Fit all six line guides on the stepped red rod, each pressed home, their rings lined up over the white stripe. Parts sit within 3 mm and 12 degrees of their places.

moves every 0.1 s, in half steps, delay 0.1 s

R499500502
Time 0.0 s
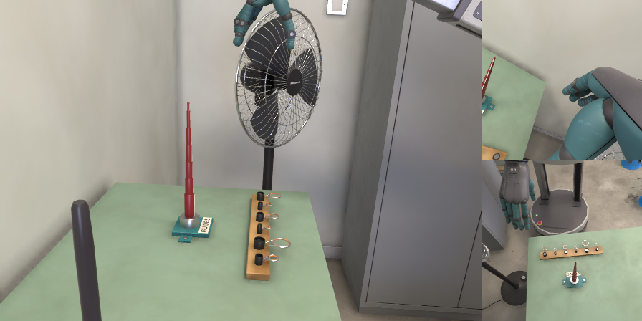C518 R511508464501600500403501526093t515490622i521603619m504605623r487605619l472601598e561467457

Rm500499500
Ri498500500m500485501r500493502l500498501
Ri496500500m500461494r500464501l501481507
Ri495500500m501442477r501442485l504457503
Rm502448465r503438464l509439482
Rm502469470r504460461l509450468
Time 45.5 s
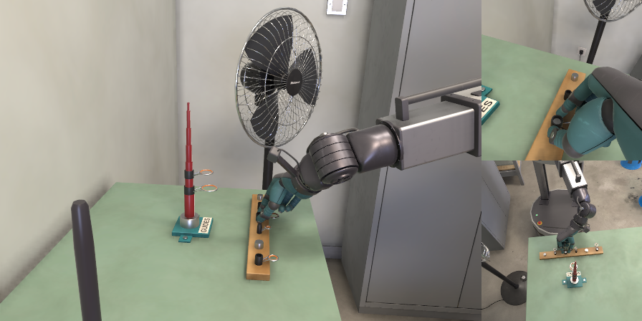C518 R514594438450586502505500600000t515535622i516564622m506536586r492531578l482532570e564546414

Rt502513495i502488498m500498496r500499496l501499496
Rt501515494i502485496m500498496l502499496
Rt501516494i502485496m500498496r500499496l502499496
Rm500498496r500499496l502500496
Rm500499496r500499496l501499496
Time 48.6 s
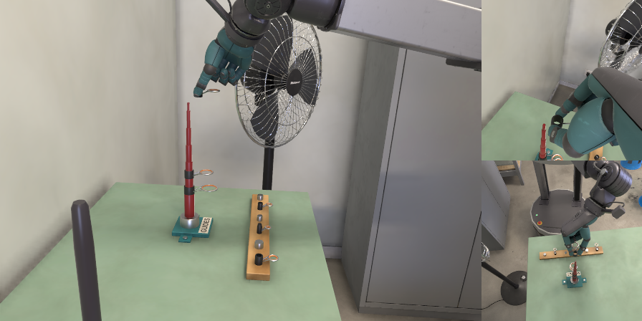C518 R482529432450587502504500600000t515536622i516562622m507533570r492529564l483531557e533491409

R482502505500484500500
R477502506499480497500
R479504507499482497500
R487512505498488499500
R496524504
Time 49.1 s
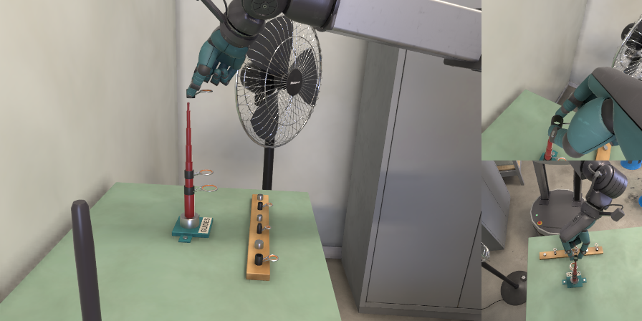C518 R478530433452587496492501600000t515536622i516562622m507533570r492529564l483531557e532491412

R499542502
R499558502
R499566502
R501568503
R501556503
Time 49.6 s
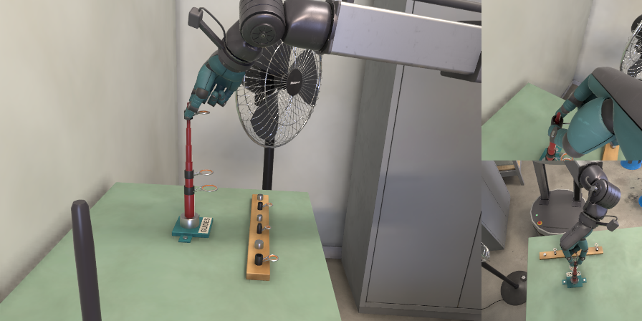C518 R477542433451587494490501600000t515536622i516562622m507533570r492529564l483531557e532501413

R499542502
R499528502
R501522503
R501516503
R499512502
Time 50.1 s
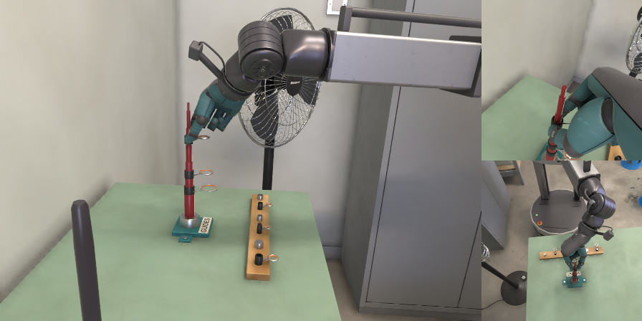C518 R477552433451587494490501600000t515536622i516562622m507533570r492529564l483531557e532510413

R499506502
hold
hold
R499512502500502500500
R499522502500504500500
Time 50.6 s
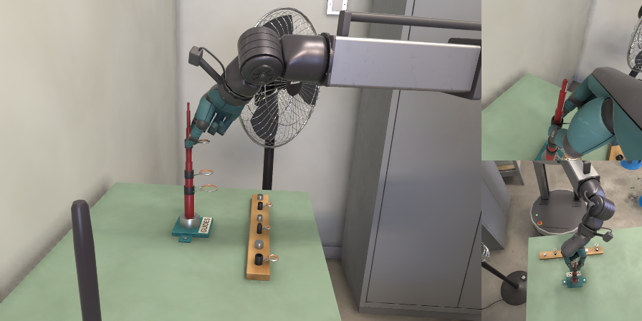C518 R477554433451587494490501600000t515536622i516562622m507533570r492529564l483531557e532512413

R499526502500506500500
R500522500500506500500
R500518500
R499512502
R499506502
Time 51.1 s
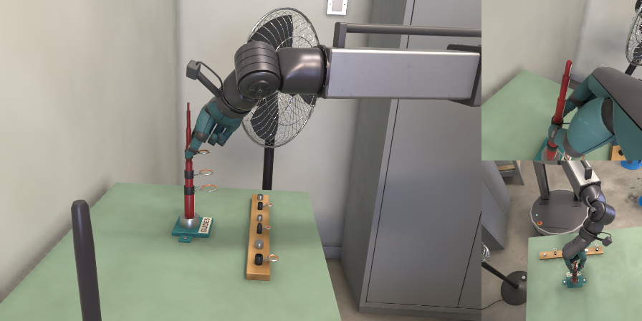C518 R477560433451587496494501600000t515536622i516562622m507533570r492529564l483531557e531517412

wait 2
Rt501508497i501492498
Rt500499500i500499500r501500500
Ri500501500r500499500
Rt500499500r499500500
Rt500499500i500501500r499500500
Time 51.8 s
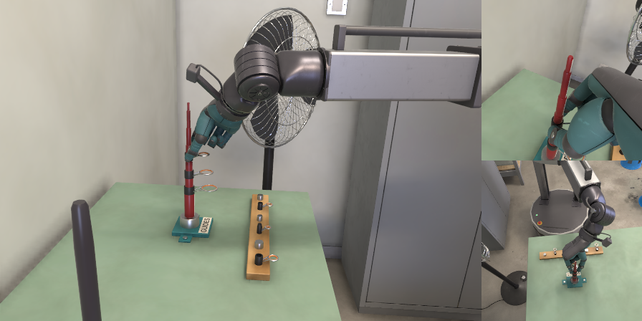C518 R477560433451587496494501600000t515535622i516564622m507533570r493528565l483531557e531517412

Rt500499500
Rt500495500i499504500m500500501
Rt500493500i499505500m500502505r500501505l499501504
Rm500501510l500500508
Ri500502500m500502512r500501505l500501510
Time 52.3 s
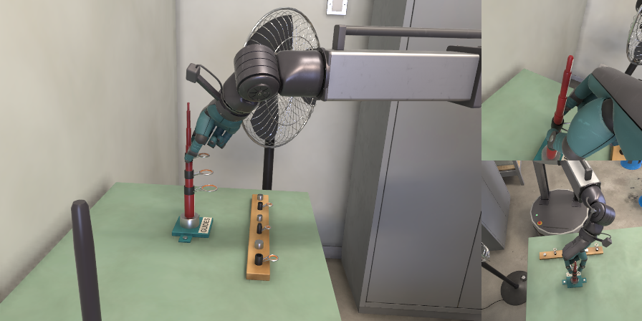C518 R477560433451587496494501600006t515529622i515568623m507534573r492529567l482531559e531517412

R499498502500506496500i500499500m500501507r500500503l500500506
R499492502500514491500m500502504r499501503
R498488499500520487500i500499500m500501503r499501503l500501502
R498486499501522485500r499501503l500501502
R498488499500518487500m499501503r500501503l500501502
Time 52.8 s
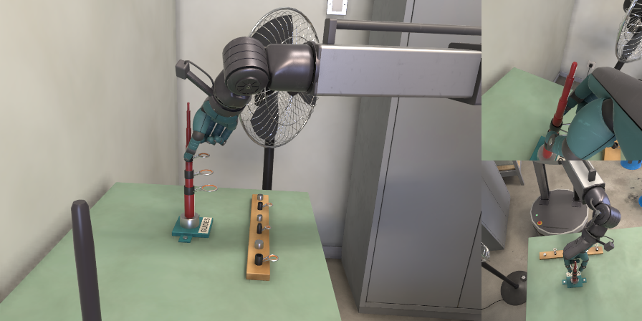C518 R477559433457590501505501600010t515527622i515568623m507536583r491530574l482532566e526515410

R497494501501510494500r500501503l500501502
Rm500501502
Rl501500503
Rm500500501
Rt500503500
Rt500504500i500499500l500500501
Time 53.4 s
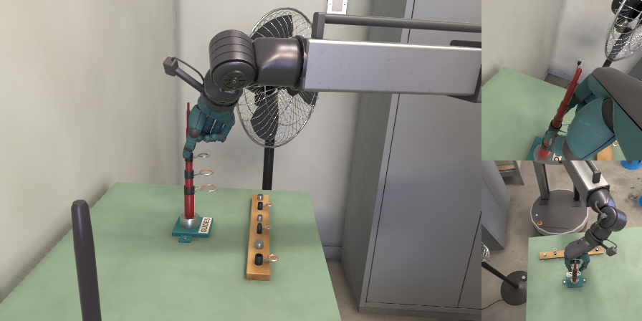C518 R477558433461592505511500599010t515527622i515568623m506536586r491531578l482532570e521513407

Rt500504500
Rt500504500
Rt500504500i500499500
Ri500499500
Rt500504500i500499500
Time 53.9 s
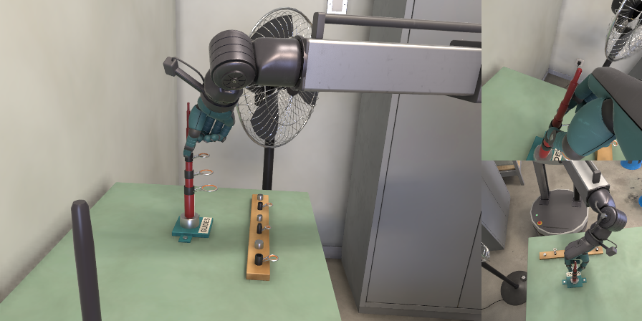C518 R477558433461592505511500599003t515533622i515567623m506536587r491532578l482532570e521513407

Ri500498500
Rt500503500
Rt500503500i500498500
Rt500503500i501497499
Rt500499500i501496499
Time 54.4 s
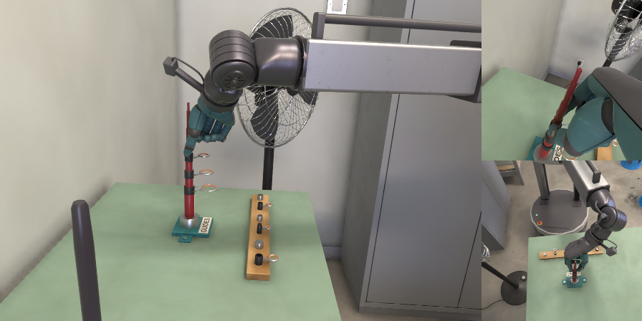C518 R477558433461592505511500599000t515537622i515565623m506536587r491532578l482532570e521513407

Rt500498500i500498500
Ri499504501
Rt502513495i501495499m500499498r500499498l501500499
Rt503527488i503479493m500498496r500499496l501499496
Rt505535481i506468487m500498496l502499496
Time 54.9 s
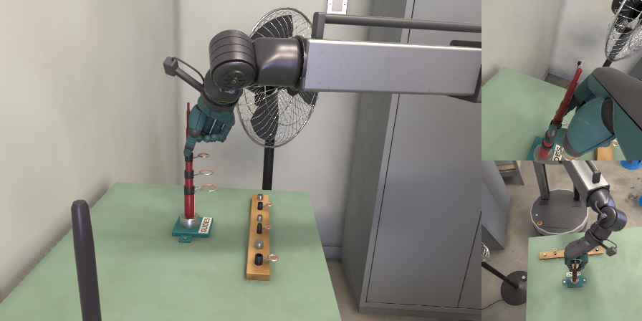C518 R477558433461592505511500599000t515539621i516562622m506536586r491531578l482532570e521513407

Rm500498496r500499496l502499496
R501498503m501498496r500499496l502500496
Rm501498496r500499496l501499496
Rm500498496r500499496l501499496
Rt504525487i504479492m500499496r500499496l500499496
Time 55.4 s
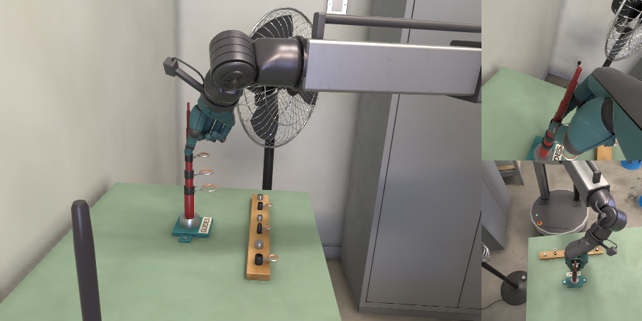C518 R477558433461592505511500599000t515540621i516561622m507535582r492530572l484531563e521513407

Rt504526486i504478492m500499496r500499496
Rt504529484i504474490m500499496r500499496l500500498
Rt505532481i502471487m500499496r500499496l501501498
Rm500499496r500500496
Rm501499496l500501499
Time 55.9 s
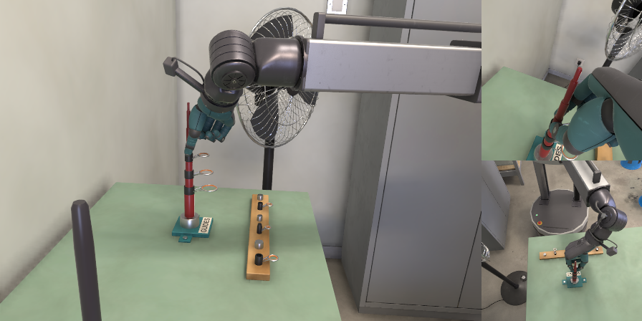C518 R477558432461592504511500599000t515541621i517561622m506534578r492528567l484530558e521513407

Rm501499496r500500497
Rt507532481m500499496r500500497
Rm500499496
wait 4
R502506501
R501512498
R499516497
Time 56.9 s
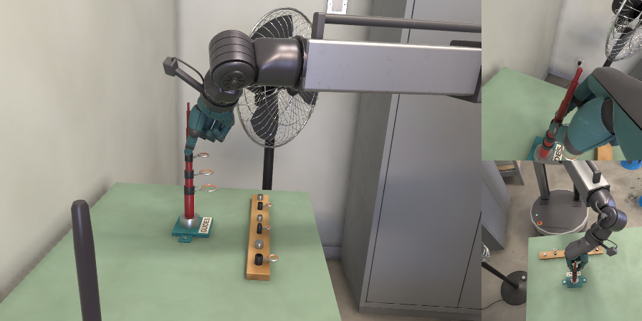C518 R477558432461592505511500599000t515541621i516561622m507532571r492528565l483531557e521513407

R499520497498500499500
hold
R498520499t504530482m500500498l501500500
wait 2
R497522501
R496526500
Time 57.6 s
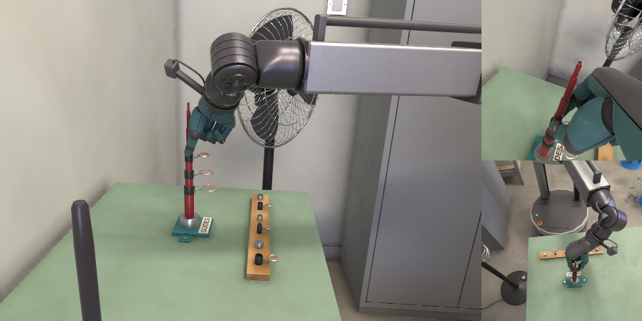C518 R477559432460592505511499599000t516542620i516562622m507532570r492528564l483531556e521514407

R496530498
R496532498
hold
hold
R494536499
R494540499
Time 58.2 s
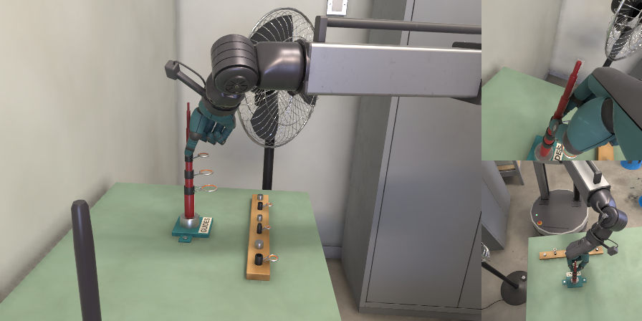C518 R477559432460592505511499599000t517543620i516563622m507532570r492528564l483531556e521515406

R494540499
hold
hold
Rt501522489i505473491
R493538501t500518492i504478493
Rt499515494i503481495
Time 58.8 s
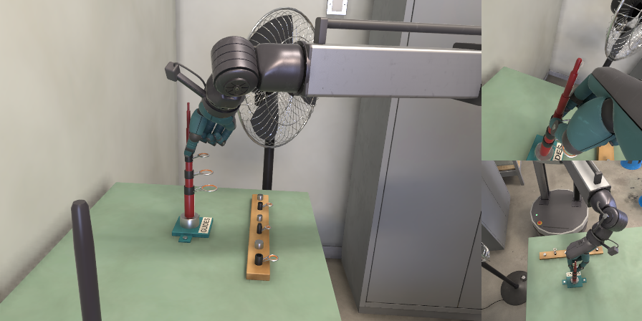C518 R477559432460591506511498599000t519544619i515565622m507532570r492528564l483531556e521516406

Rt497512496i503482496
R496524504t496511496i502482496
R500510504t498512495i502485497
R502508505t499511495i502487497
R501506507
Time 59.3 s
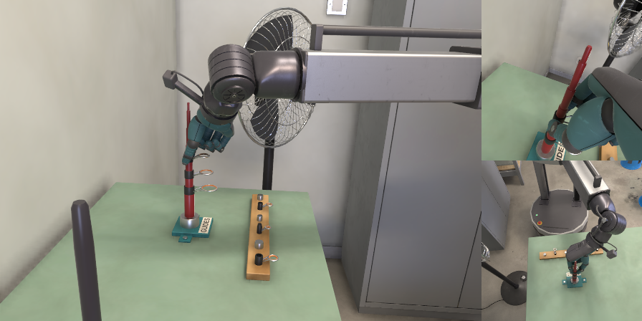C518 R477563432461592505511500599000t519542621i515567623m507532569r492528564l483531556e521517406

Rt499511495i502489498
R501506507
R502504505t499512495i501491498
R500498504
R500494504i501492498
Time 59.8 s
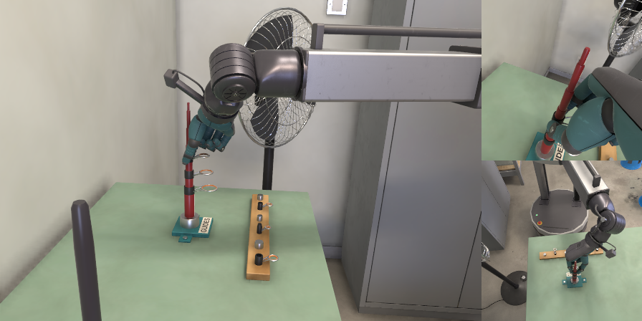C518 R477563432461592504511500599000t519540621i516565623m507532569r492528564l483531556e521517407

R500490504i501492499
R500488504
R502486505t501514494i501493499
R503488504
hold
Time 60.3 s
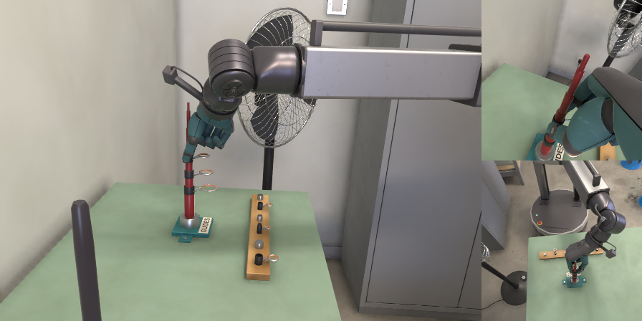C518 R477561432461592504511500599000t518539622i515565623m507532569r492528564l483531556e521515407

hold
R503494504t502512495i501495499
R503496504t500504499i500498500
Rt500499500i500501500r500500499
R501494503r500500499
R504490502t500500499i500501500r499500500
R506488501t500500499i500502500r499500500
R515482501t500498499i500504500r499500500
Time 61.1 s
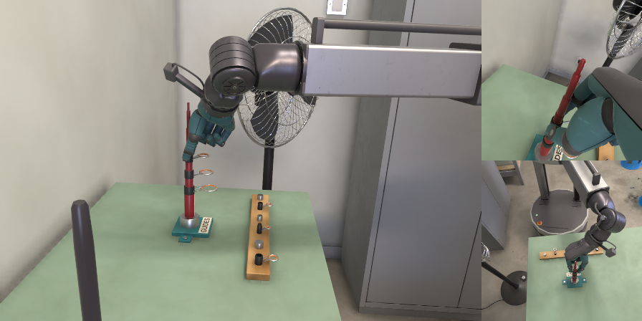C518 R477560433461592504511500599000t518536622i515566623m507532569r492528564l483531556e521515407

R527478500t499493500i500506500m500500504r500500503l500499504
R547480499t498491500i499504500m500501507l500500505
R568490493i500501500m499502512r500502509l499501510
R580512475499500502500i500498500m499503508l500501509
R579534454500498504500t499499500i500497500m500501505r500501505l500500504
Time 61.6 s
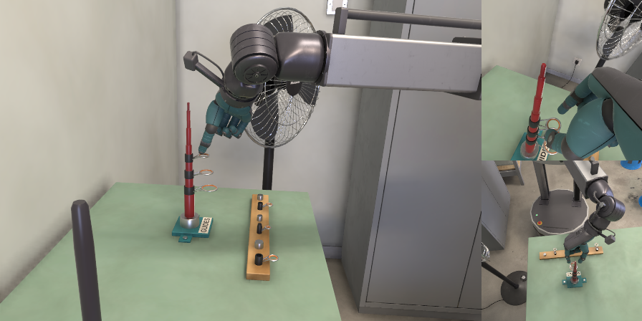C518 R487556432461592504511500599009t516529622i515571623m507533576r492529569l483531561e531511407

R568552435501496507500m500501503r500501503l500500504
R558558428501496507500m500501503r499501503
R552562423499496506500m500501503l500502504
R549562424499494506500m500501503l500501502
R549564424501494507500m500501503l500501502
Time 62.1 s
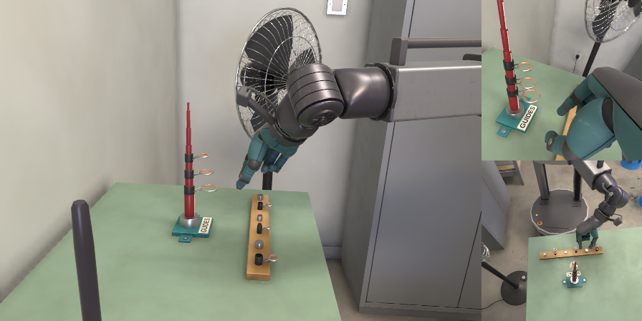C518 R504568415455589504508500600010t515527622i515568623m506535583r491531577l482531569e551523393

R546566429501496507500
R536564444499496506500m500501502
R525560463
R512548481
R503534495
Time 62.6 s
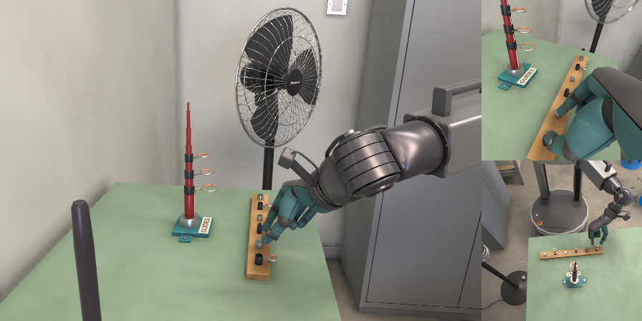C518 R515584399449586502504500600010t515527622i515568623m507536587r491531578l482532570e564538381

R500516500
hold
hold
hold
R490514502t499503500i500497500
R483528503t500504500i501495499
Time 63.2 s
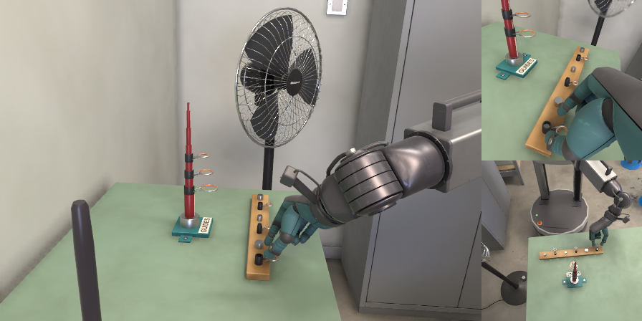C518 R515589398450586502504500600010t515527622i515568623m507537587r491531578l482532570e564542380

R483528503500498500500t500504500
R487518503t500504500
R492510503t500504500i500502500
Rt500504500i499503501
Rt500504500i499503501
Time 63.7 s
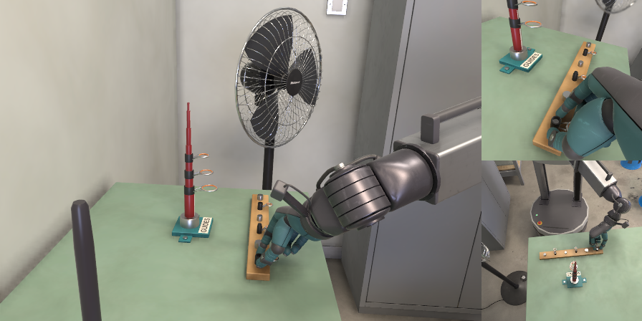C518 R512594398450586502503500600002t515533622i516564622m507537587r491531578l482532570e561547380

Rt500504500
Ri501497500
Rt500499500i501495499
Ri501495499
hold
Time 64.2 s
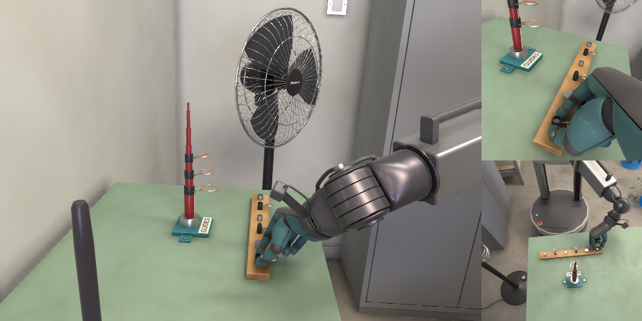C518 R512594398450586502503500600000t515536622i516564623m507537587r491531578l482532570e561547380

Ri500502501
Rt500502499i499505501
Rt501508497i500499500m500499498r500500498l501500499
Rt501514495i501490498m500498496r501499496l501499496
Rt502516495i502486497m500498496l502499496
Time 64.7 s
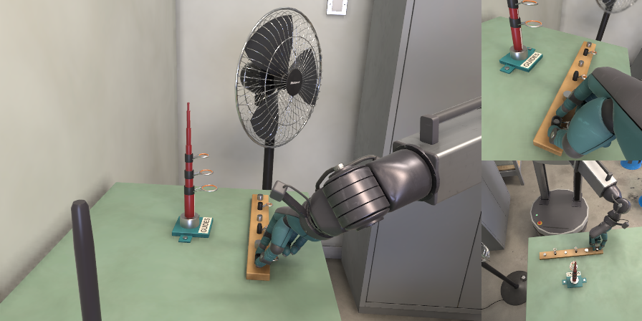C518 R512594398450586502503500600000t515536621i516565623m507537587r491531578l482532570e561547380

Rm500498496r500499496l502499496
Rt502515495i502488497m500498496r500499496l502500496
R498490504m500498496r500499496l501499496
R498476504m500499496r500499496l501499496
R496444507m500499496r500499496l500500496
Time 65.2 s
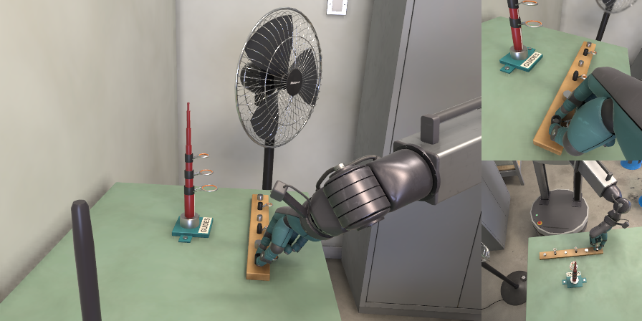C518 R512594397450587502503500600000t515538622i516562622m506534581r492530572l484531563e561546380

R493414514t502515494m500499496r500499496
R483400530m500499496r500499496
R473400545m500499496r500499496l500501498
R465406556m500499496r500500496
R460410563m501499496
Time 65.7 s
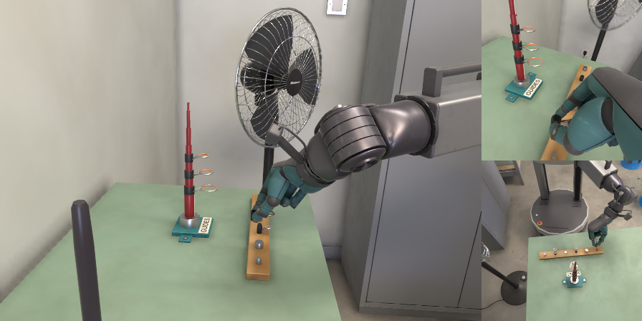C518 R509573403450587501503500600000t515539621i516562622m506533576r492528567l483531558e559528384

R458412566500502500500
R460412567m500500497r500500497
R461414565
R458414566
R455414565
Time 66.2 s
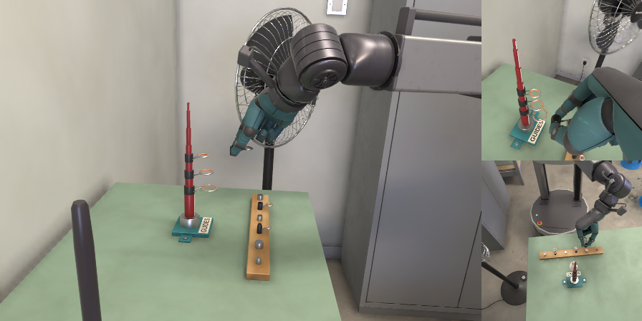C518 R499550419451587501504501600000t515539621i516562622m507532571r492528565l483531557e549509398

R450418560
R449434544
R448454528
R457472514
R469484509
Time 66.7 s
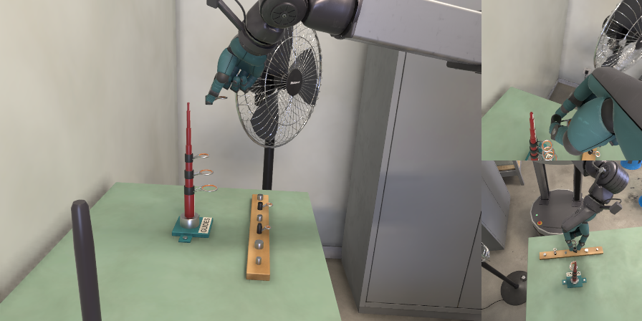C518 R486531432451587501504501600000t515539621i516562622m507532571r492528564l483531556e537493408

R484492505
hold
Rt503514494m500500499r500501498
hold
R497500501
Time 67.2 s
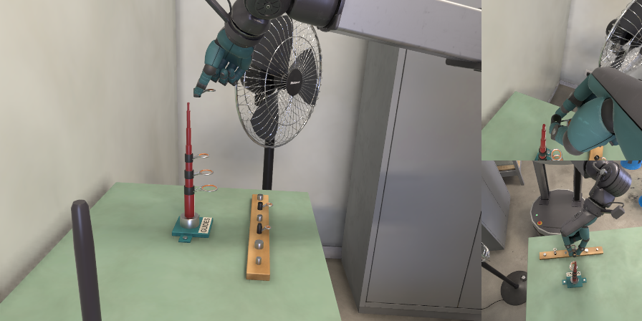C518 R482529433450587502504500600000t515539621i516562622m507532571r492528564l483531556e533491409

R484502501500506500500
R473506500498512499500
R478514500
R490526502
R498538504
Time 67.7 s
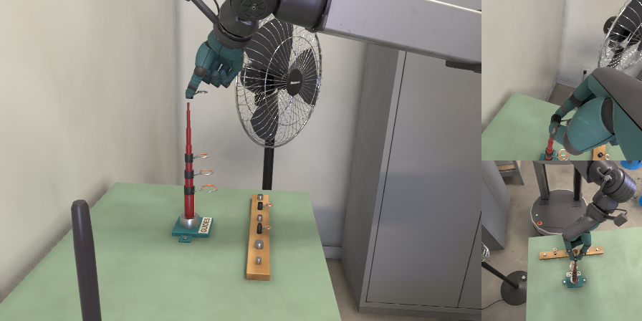C518 R478531432451587504509501600000t516540621i516563622m507532570r492529564l483531556e527492408

R501546503
R501544503
R501540503
R499530502
R499522502
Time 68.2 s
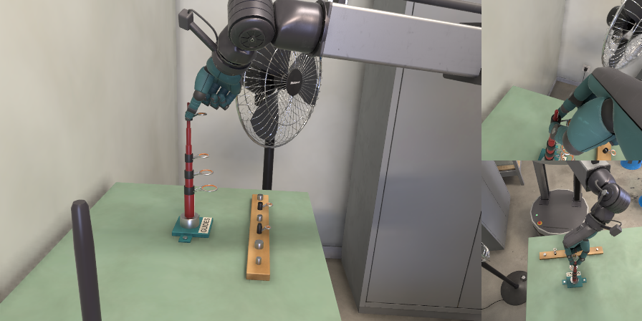C518 R478541433451587504509501600000t516540621i516563622m507532570r492529564l483531556e527501408

R499516502
R501512503
R501508503
hold
R499500502
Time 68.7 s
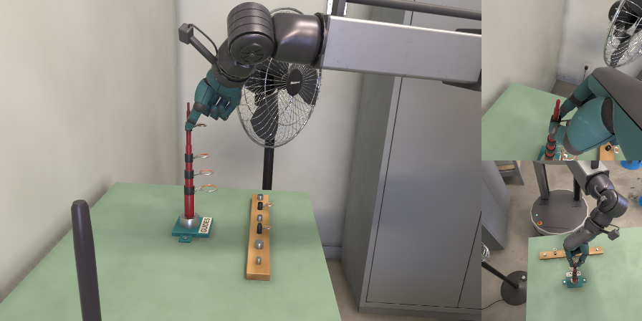C518 R478546433451587504509501600000t516540621i516562622m507532570r492529564l483531556e527505408

hold
R499500502
R499510502
R501522503500498500500
R501526503500496500500
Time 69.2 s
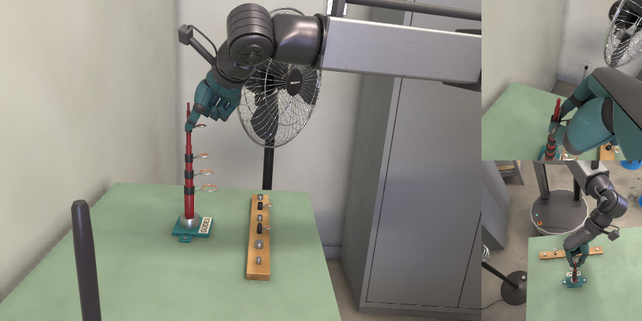C518 R478547432451587504509501600000t516540621i516562622m507532570r492529564l483531556e527505408

R501522503500496500500
R499518502
R499512502
R499506502
hold
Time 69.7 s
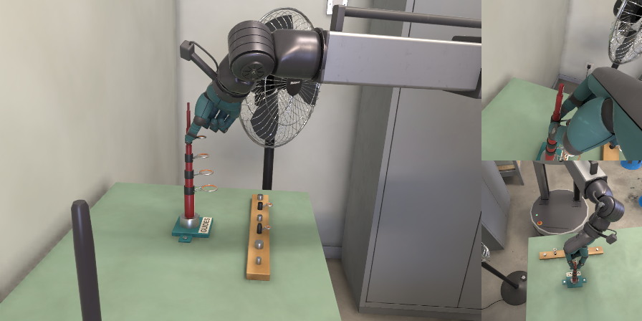C518 R478552432451587503507501600000t516540621i516563622m507532570r492529564l483531556e528510408

hold
Rt501511496i501491498
Rt500504499i500497500r500500499
Rt500499500i500501500r500500501l499500500
Rr499500500l499500500
Ri500501500r500500499l501500500
Rt500499499r500500499l501500500
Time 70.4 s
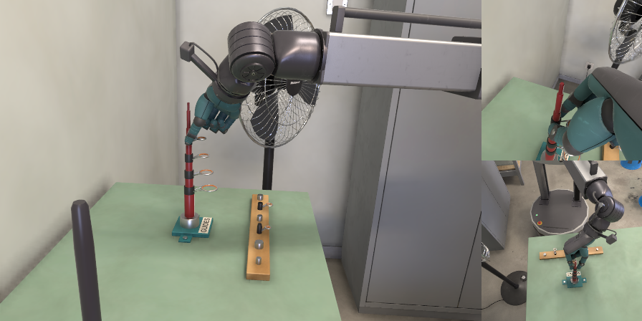C518 R478552432451587503507501600000t516538622i516564623m507532570r492529564l482531556e528510408

Rt501497499i500503500
Rt500491500i499506500m500500504r500500503l500500502
Rm500501507l500500508
Rt499493501i499503500m500503512r499501509l500500510
Ri500499500r499501506l500501510
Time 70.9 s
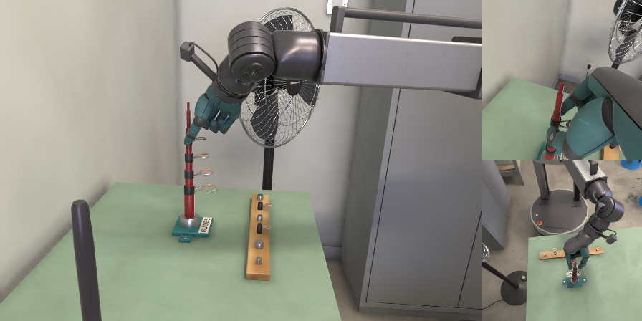C518 R478552432451587503507501600005t516531621i515569623m507532573r493529566l483531558e528510408

Rr499501504
R499500502499500497500i500498500m500501503r500501503l500501504
R496494503499502484500m499501505r500501503
R494486504499504470500r500501503l500501502
R489484504497506465500r499501502l500501502
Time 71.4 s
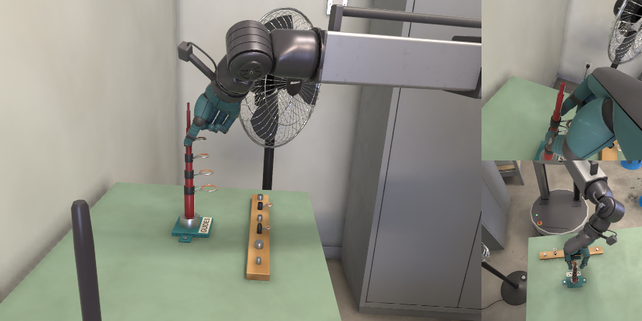C518 R478552432454589503508501600009t515528622i515568623m507535584r492531575l482532568e526509408

R491486505497506465500
R494490504498504477500r500500501
hold
Rl501500501
hold
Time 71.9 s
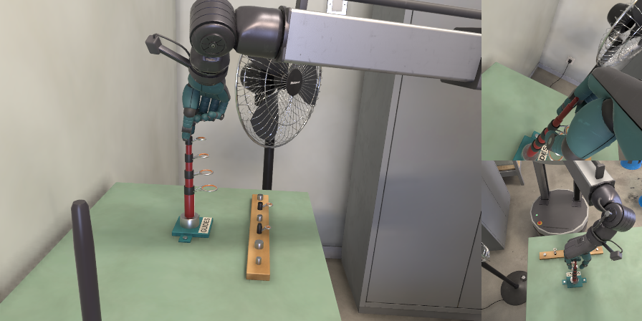C518 R477549433476597503512500599009t515528622i515568623m506536587r491531578l482533570e514503408

Rt500502500i500497500
Rt500505500i501494499l500500501
R502500501
Rt499505500
Rt500504500i500501500
Rt499504500i499503501
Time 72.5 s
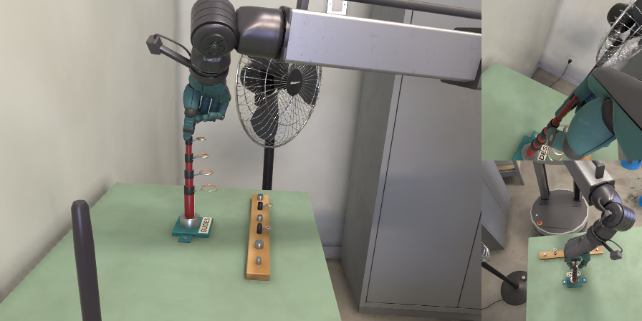C518 R477549433476597503512500599002t515532622i516562622m506536587r492531578l482532570e514503408

Rt500504500
Rt500504500
Rt500504500i500498500
Rt500504500i501496499
Rt500504500i501495499
